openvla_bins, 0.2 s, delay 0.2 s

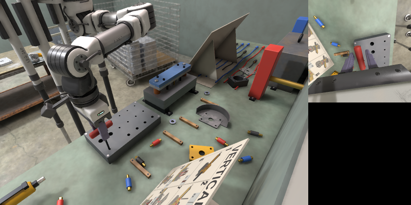R -155 86 500, 9 77 63, -73 -38 57, 34. Base. Camera 1343, -5 -78 -62

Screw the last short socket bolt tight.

128 128 128 128 128 128 1 128 128 128
